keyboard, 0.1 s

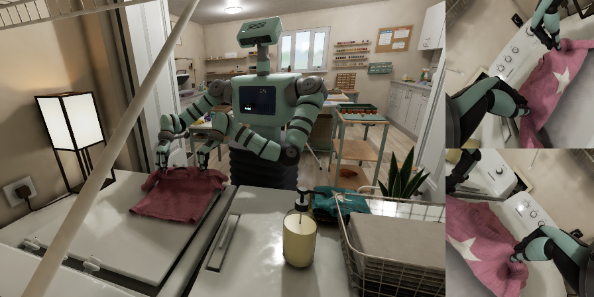R -252 361 774, -4 97 -22, -19 -22 -96, 0, tips 13 33 106, 18 43 106, 2 40 105. L -94 361 753, -11 98 -17, 54 20 82, 0, tips 13 -30 106, 18 -42 105, 3 -38 105. Base. Camera 470, -2 35 94, 100 6 0

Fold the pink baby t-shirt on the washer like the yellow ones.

R> a1 r6 k1 L> a1 r5 s2 k1 j1
